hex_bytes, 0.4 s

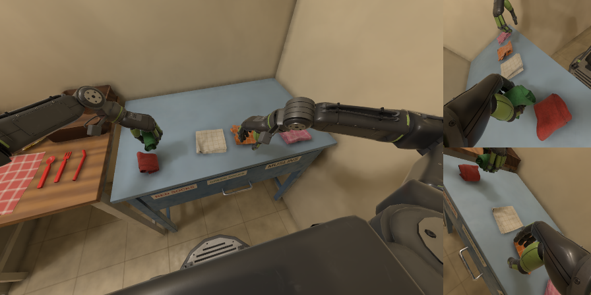R 99 436 360, -3 100 1, -69 -3 72, 38, tips 15 21 124, 21 73 126, 4 73 126, -12 74 121, -28 76 109. L -272 456 381, -1 100 0, -97 -1 -26, 12, tips 15 -34 124, 22 -61 126, 4 -61 125, -13 -57 122, -27 -57 109. Base. Head -15 52. Camera 1369, 0 79 61, 100 0 0

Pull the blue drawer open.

8008008008008008009BA800800800800800800800800800800800800800800800800800800800800800FFF80080080080080080080080080080080080080080080076B8157FF800800
